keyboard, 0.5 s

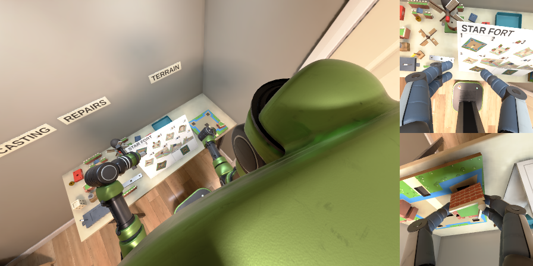R 47 935 512, -22 91 36, -88 -2 -48, 44, tips 0 -31 145, 12 31 146, -12 30 146. L -330 664 216, -26 90 34, 80 0 61, 52, tips 0 35 146, 12 -33 147, -12 -34 147. Base. Camera 1809, 0 87 49, 100 0 0

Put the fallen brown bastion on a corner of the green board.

R> f13 x15
